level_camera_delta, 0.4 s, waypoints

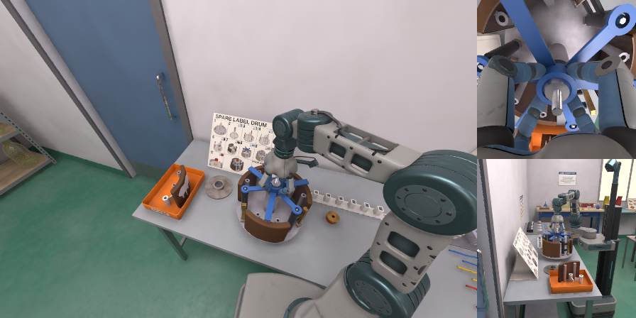R 138 521 387, 1 100 0, -86 1 -52, 48, tips 0 -33 156, 34 0 157, 0 34 157, -33 0 156. Base. Camera 740, 0 71 70, 100 0 0

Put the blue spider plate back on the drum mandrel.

R500509500500500500485t500520492i469500484m500469485r530500486 B500500500
